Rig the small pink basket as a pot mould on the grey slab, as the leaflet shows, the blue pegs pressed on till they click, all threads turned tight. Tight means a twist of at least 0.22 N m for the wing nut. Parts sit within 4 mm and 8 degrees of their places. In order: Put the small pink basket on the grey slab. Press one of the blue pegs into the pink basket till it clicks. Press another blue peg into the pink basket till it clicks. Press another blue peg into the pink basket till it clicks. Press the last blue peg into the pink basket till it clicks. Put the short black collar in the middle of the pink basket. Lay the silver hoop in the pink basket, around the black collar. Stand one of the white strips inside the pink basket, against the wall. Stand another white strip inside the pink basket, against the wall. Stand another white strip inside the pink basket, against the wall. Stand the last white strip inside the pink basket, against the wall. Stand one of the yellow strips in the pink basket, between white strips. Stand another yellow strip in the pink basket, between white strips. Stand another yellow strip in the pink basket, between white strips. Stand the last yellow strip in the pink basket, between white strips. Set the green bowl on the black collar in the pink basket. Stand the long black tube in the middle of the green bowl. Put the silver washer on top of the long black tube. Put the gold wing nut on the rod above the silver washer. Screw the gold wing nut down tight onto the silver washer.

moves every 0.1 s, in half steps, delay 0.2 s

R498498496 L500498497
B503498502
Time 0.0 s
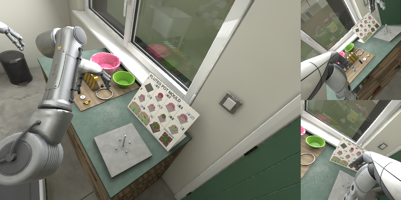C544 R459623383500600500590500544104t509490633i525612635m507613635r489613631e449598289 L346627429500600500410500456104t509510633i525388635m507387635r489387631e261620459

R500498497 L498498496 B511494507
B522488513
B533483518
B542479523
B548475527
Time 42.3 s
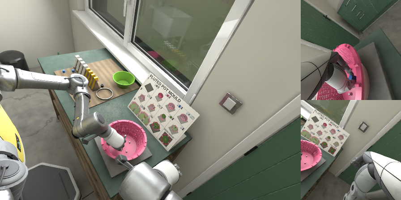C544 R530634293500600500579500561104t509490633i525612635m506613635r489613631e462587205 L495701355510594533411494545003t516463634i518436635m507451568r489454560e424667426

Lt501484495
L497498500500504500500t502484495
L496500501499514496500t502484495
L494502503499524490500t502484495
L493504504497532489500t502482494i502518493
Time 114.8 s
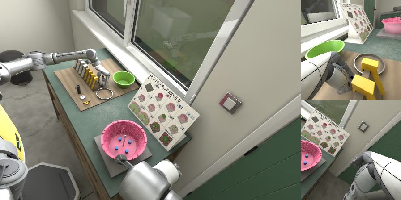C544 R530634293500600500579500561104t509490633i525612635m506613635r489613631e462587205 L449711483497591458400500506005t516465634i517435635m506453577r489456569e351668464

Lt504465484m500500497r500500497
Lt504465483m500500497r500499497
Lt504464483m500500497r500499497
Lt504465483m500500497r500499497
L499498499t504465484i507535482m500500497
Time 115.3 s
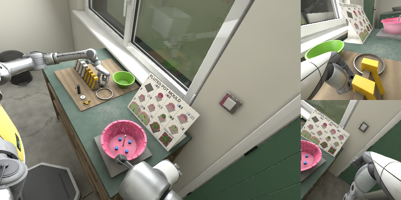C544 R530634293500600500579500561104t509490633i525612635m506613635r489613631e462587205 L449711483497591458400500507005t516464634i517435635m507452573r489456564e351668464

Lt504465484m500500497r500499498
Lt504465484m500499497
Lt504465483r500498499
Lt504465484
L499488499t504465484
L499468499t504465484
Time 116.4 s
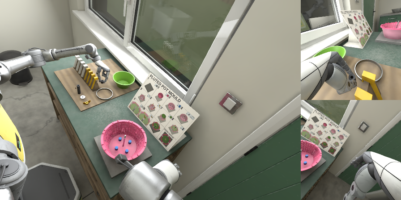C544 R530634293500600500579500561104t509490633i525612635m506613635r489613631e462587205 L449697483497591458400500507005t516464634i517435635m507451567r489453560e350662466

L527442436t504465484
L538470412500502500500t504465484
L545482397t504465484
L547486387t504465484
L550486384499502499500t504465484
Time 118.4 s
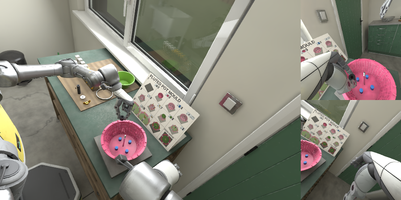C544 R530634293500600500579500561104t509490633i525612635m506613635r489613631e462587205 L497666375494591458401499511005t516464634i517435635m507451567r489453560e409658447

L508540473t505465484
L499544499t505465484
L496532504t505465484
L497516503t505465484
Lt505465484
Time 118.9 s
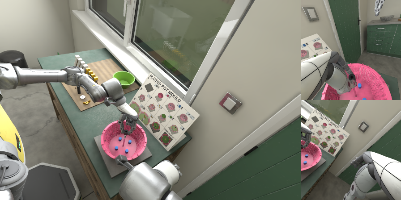C544 R530634293500600500579500561104t509490633i525612635m506613635r489613631e462587205 L503674361495591458401500511005t516464634i517435635m507451567r489453560e417663438

Lt505465484
L497498500t505465483
Lt505465483
Lt505465484
Lt505465484
L496498501t505465484
Lt505465484
Lt505465483
Lt505465483
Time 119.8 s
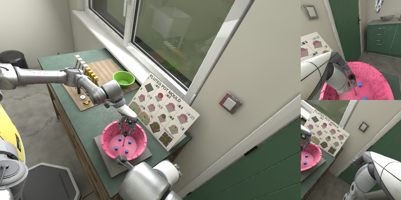C544 R530634293500600500579500561104t509490633i525612635m506613635r489613631e462587205 L503676361495591458401500511005t516464634i517435635m507451567r489453560e416664438

Lt505465484
Lt505465484
L497502503501500501500t505465484
L498506504503500503500t505465484
L497508503t505465483
L497508500t505465483
L497508500t505465484
L497508500t505465484
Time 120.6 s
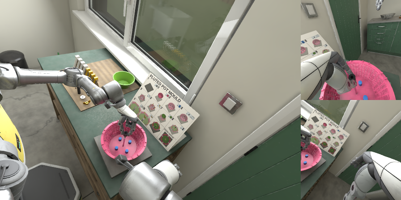C544 R530634293500600500579500561104t509490633i525612635m506613635r489613631e462587205 L503678362494591459401498511005t516464634i517435635m507451567r489453560e416664438

L497508500t505465484
L497508500t505465483
Lt505465483
Lt505465484
Lt505465484
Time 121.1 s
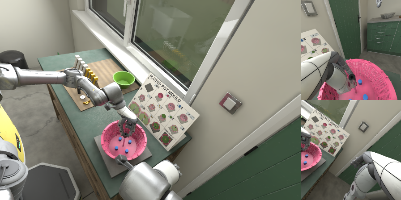C544 R530634293500600500579500561104t509490633i525612635m506613635r489613631e462587205 L503680362494591459401498511005t516464634i517435635m507451567r489453560e415666438

Lt505465484
Lt505465483
L497510500t505465483
L496524498t505465484
L496540498t505465484
L496552501t505465484
L496560501t505465483
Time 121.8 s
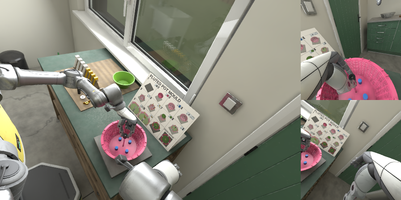C544 R530634293500600500579500561104t509490633i525612635m506613635r489613631e462587205 L503683362494591459401498511005t516464634i517435635m507451567r489453560e415668437

L497564500t505465483
L497564500t505465484
L497560500500500500500t505465484
L496544501t505465484
L497524500t505465484
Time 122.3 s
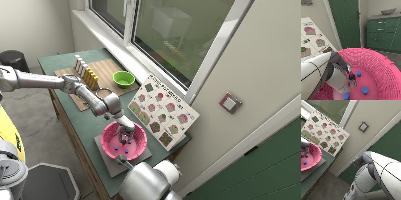C544 R530634293500600500579500561104t509490633i525612635m506613635r489613631e462587205 L503700362494591459401498511005t516464634i517435635m507451567r489453560e410677435

L497510500t505465484
Lt505465484
Lt505465484
Lt505465484
Lt504469487i506532485
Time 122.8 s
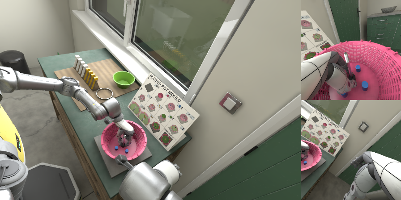C544 R530634293500600500579500561104t509490633i525612635m506613635r489613631e462587205 L503707362494591459401498511005t516464634i517434635m507451567r489453560e409681434

Lt502485495i502515495
Lt500501500i501500500
Li500499500
hold
Lt500500499i500500499
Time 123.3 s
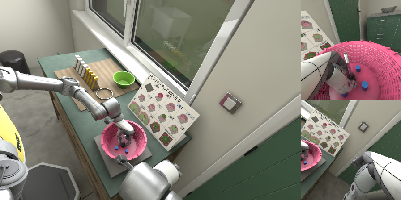C544 R530634293500600500579500561104t509490633i525612635m506613635r489613631e462587205 L503707362494591459401498511008t516466634i517433636m507451567r489453560e409681434

Lt500501500i500499500
Lt499506500i500495500m500500502r500501502
Lt499507500i499493500r500502505
L499498501t499505500i499495500m500501507r500501506
Li500499500m500500506r500501506
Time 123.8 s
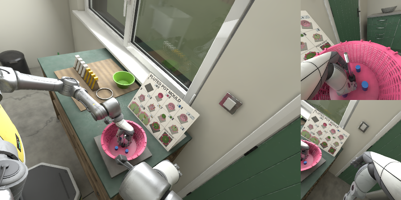C544 R530634293500600500579500561104t509490633i525612635m506613635r489613631e462587205 L503707362494591459401498511013t515470634i517429636m507451568r489454561e409681434

L497484500t500500501i500501500m500500505r500501505
L497464500m500501506r500502504
L497434500t500499500r500501503
L497404500m500501504
L496384501500496500500r500500501e532432516
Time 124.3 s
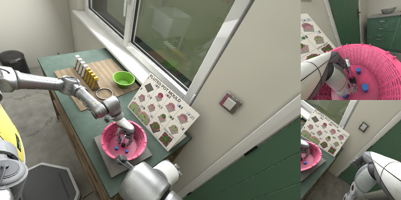C544 R530634293500600500579500561104t509490633i525612635m506613635r489613631e462587205 L503701362494591459401498511017t515473634i516426635m507453577r489456570e409679434

L496380501500490500500
L490396510501484501500t500498500i500503500
L481418526501476501500t500501500i500501500
L466454549503472500500t500499500i500502500
L454496568503472500500t501493499i501507498m500500499r500500499
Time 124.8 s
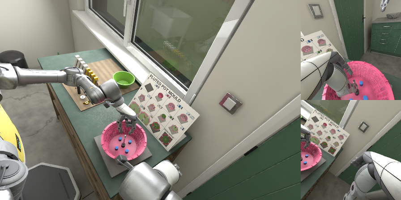C544 R530634293500600500579500561104t509490633i525612635m506613635r489613631e462587205 L502673363498591459400498501015t515471634i517427636m507454580r489456571e416664438

L445524585501470501500t500499500i499502500m500499501r500500501
L441536592501470501500t500497499i500503499m500499500r499500500
L438542594501470501500t499503501i499497501m500500501r500500501
L439544596503470503500t500499500i500501500
L438544597503470503500t500493499i501507499m500500499r500500498
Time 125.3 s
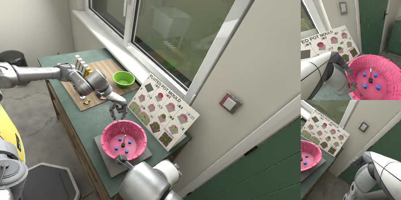C544 R530634293500600500579500561104t509490633i525612635m506613635r489613631e462587205 L490675384509592461404498473010t515468633i517431635m507453580r489457571e402666449

L436544596503472503500t500499500i500501500m499500500r500500499
L436544596503472503500t500497500i500502500e403516526
L438544597503470503500t499503501i499497501m500500501r500500501e405512521
L439542596503470503500t500499500i500501500e406512514
L439544596503470503500t500501500i500499500e408512507
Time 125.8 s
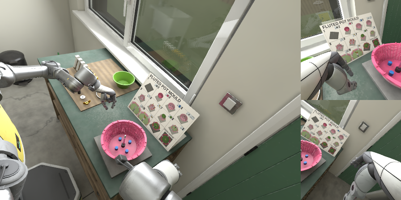C544 R530634293500600500579500561104t509490633i525612635m506613635r489613631e462587205 L474686411518593467415498447007t516466634i517433635m506453580r489457570e375674457

L439542593503470503500e411508505
L439540590501472501500e415506500
L447536581501474501500t500498500i500502500e428504499
L454532571503476503500t500501500i500499500
L463526557503482503500t500499500i500501500
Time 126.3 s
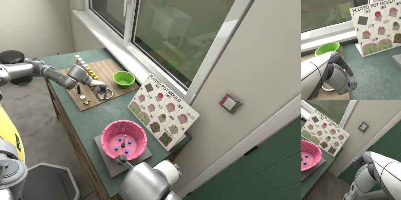C544 R530634293500600500579500561104t509490633i525612635m506613635r489613631e462587205 L458697437525593474433497426008t516467634i517432635m507453580r489456571e350676460

L470520544501486501500t501493498i501507498m500500498r500500499
L479514531500490500500t501486496i502514496m500500496r500500497
L485506519500494500500t499502501i499498501m500500499r500500499
L493502510t499503501i499496501m500500502r500500501
L497500503501498501500t498508502i498492502
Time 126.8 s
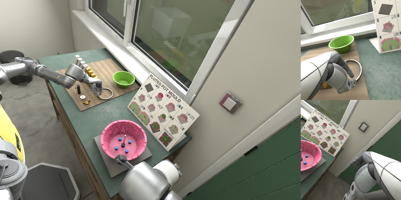C544 R530634293500600500579500561104t509490633i525612635m506613635r489613631e462587205 L450703450527594478444496417000t517458632i518442633m507453577r489456569e338677459

hold
Lt500502501r500500501
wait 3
L499500499
hold
hold
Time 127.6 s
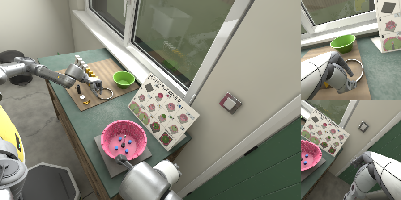C544 R530634293500600500579500561104t509490633i525612635m506613635r489613631e462587205 L450703450527594479445496417006t516466635i517434635m507453580r489456571e337677459

L499510499
L500524500t500498500
L500532500t500496499i500501500
L497532500t501491498i501506499m500500498r500500498
L496524498t500499500i500501500m499500500r501500500
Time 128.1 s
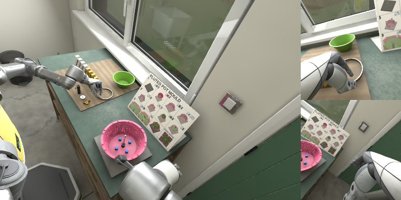C544 R530634293500600500579500561104t509490633i525612635m506613635r489613631e462587205 L450706450526594479445496417006t516465635i517434635m507453580r489456571e337678458

L499514499t500496499i500503499m500500499r500500499
Lt499504501i499498501m500500501r500500501
L497504500i499497501
Lt500502501
Lt500498501i500501501
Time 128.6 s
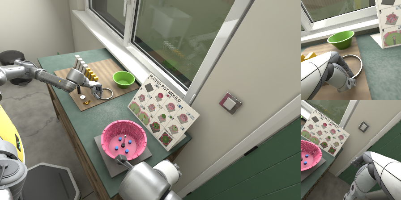C544 R530634293500600500579500561104t509490633i525612635m506613635r489613631e462587205 L450711450527594479445497417000t517461634i517438635m507453580r489456571e336681456

Lt500497501i500502501
L497504500t500496501
Lt501494500i501505500
Li501505500
Lt501495499
Lt502482493i502514494m500500498r500500498
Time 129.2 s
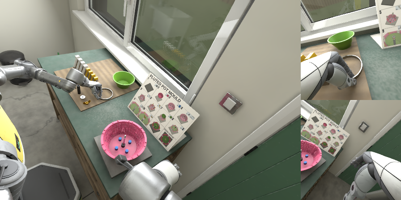C544 R530634293500600500579500561104t509490633i525612635m506613635r489613631e462587205 L450711450527594479445497417000t517459635i517440636m507453580r489456571e336681456

Lt504468485i505527485m500500496r500500497
Lt505460478i507534478r500500497
Lt505462480m500500497r500500497
Lt505463480m500500497r500500497
Lt505463481i507534480m500500497r500500497
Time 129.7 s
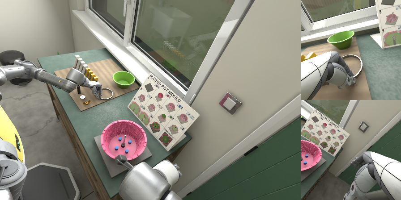C544 R530634293500600500579500561104t509490633i525612635m506613635r489613631e462587205 L450711450527594478445496417000t518455634i518443635m507453577r489456569e336681456

Lt505463480m500500497r500500497
Lt505463480m500500497r500499497
L497500500t504463480m500500497r500499497
L497480500t504463480m500500497r500499497
L499450501499502499500t504463480m500500497r500499498e505470517
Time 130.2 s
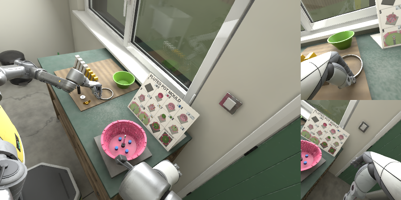C544 R530634293500600500579500561104t509490633i525612635m506613635r489613631e462587205 L450711450527594479445497417000t518455634i518443635m507453572r489456564e336681456

L500414500499506499500t503470486i506528485m500499497r500499498e512446530
L500390494499510501500t502477491i504522490
L511398473497522503500t503474488i505525487r500498499
L524418447497532503500t503470486i506529485
L539442419497536503500t504467483i507532482r500499500
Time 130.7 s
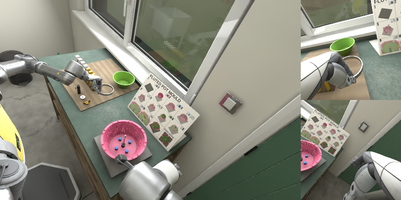C544 R530634293500600500579500561104t509490633i525612635m506613635r489613631e462587205 L450695450526594477442496419000t518455634i518442635m507452568r489454560e338671462

L548460399496538504500t504464481i507535479
L553468390496538504500t504464481
L551470388496538504500t504464481
L550470387497538503500t504464481
L551468388497538503500t504464481
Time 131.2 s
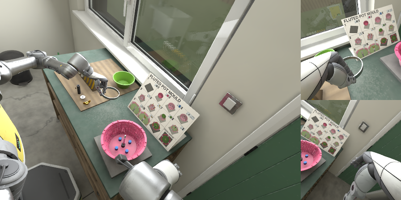C544 R530634293500600500579500561104t509490633i525612635m506613635r489613631e462587205 L461680427513594468419491442000t518455634i518442635m507452568r489453560e358665465

L553468387496538504500t504464481
L553470387496538504500t504464481
L551470388498536504500t504464481
L551470388498536504500t504464481
L550470390497538503500t504464481i507536479
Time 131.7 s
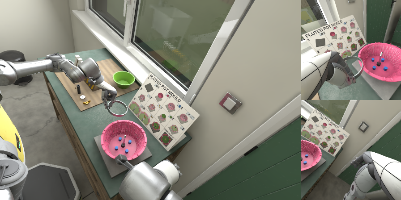C544 R530634293500600500579500561104t509490633i525612635m506613635r489613631e462587205 L475673396496593464404486475000t518455634i518442635m507452568r489453560e389660459

L548478394499538501500t504464481
L538510415500536503500t504464481
L526544443500534503500t504465481i507536478
L512570472499522501500t504465481
L502582493497510500500t504465481
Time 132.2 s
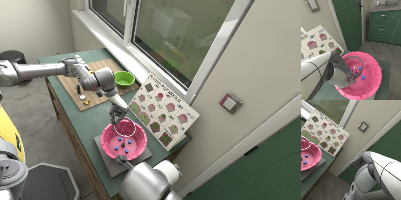C544 R530634293500600500579500561104t509490633i525612635m506613635r489613631e462587205 L488669368479592468402481509000t518455634i518442635m507452568r489453560e415653444

L497574500t504465481
L496558501t503465481
L499538501t503468484i507533481
L499522501t502476489i505526487m500499499r500500499
L497510500t500484494i503519492
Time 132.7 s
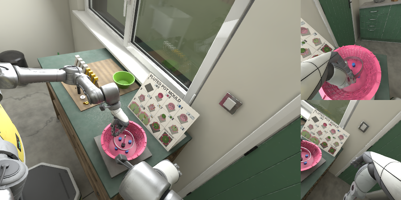C544 R530634293500600500579500561104t509490633i525612635m506613635r489613631e462587205 L489687364474592470404480521000t518454634i518442635m507452568r489453560e414664441

Lt500484494i503518492
Lt500484494
Lt501484494m500501501r500500501
Lt501483494
Lt501483494
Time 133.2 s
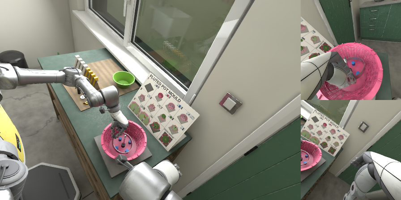C544 R530634293500600500579500561104t509490633i525612635m506613635r489613631e462587205 L490691364475592470404480520000t518455635i518442635m507451567r489453559e413666440

L503498500t501483494
L511498497t501483493
L513502496t501483493
L509512497t500483494
L504520499t500484494
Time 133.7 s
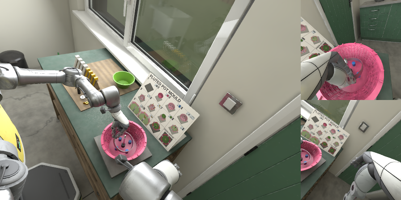C544 R530634293500600500579500561104t509490633i525612635m506613635r489613631e462587205 L491691364475592470404480520000t518455635i518442635m507452568r489453560e414666440

L499522499t500484494
L493524501t500483494
L489522503t500483494
L489516503t500483494
L489512503t500483494
